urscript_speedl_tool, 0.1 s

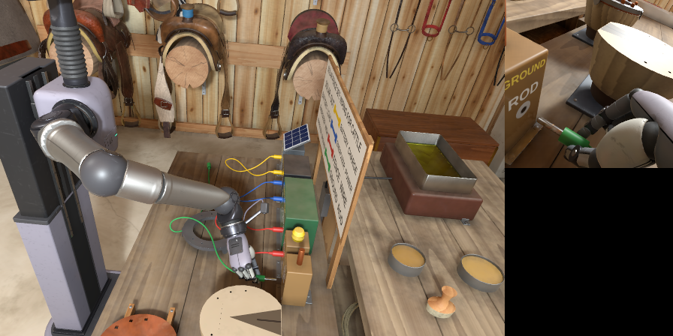R 60 698 590, 47 88 -3, -6 0 -100, 4, tips 14 28 105, 13 51 105, 6 38 53, -8 36 48. Base. Camera 759, 4 54 84, 100 -7 0

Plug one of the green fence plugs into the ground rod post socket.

speedl(in_tool([0.000, 0.000, 0.000, 0.00, 0.00, 0.00]), a=5)
rq_move(255)
set_thumb([0.000, 0.000, 0.000])
set_index([0.000, 0.000, 0.000])
set_middle([0.000, 0.000, 0.000])
set_ring([0.000, -0.012, 0.000])
set_base([0.000, 0.000, 0.00])
